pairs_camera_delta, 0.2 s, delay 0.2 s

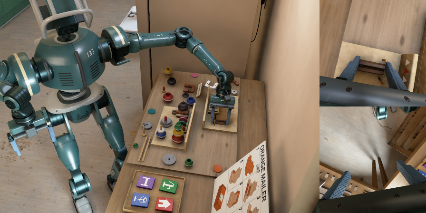R -434 133 1132, 2 76 65, 85 -36 39, 110. L 282 69 1521, -7 96 29, -98 -12 18, 59. Base. Camera 1088, -2 -76 -65

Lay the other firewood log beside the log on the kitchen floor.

L: position x=+0 y=+1 z=+1 rotation rx=+0.4 ry=+0.0 rz=+0.0 grip=+15 | base forward=+0 left=+0 turn_left=+0.0
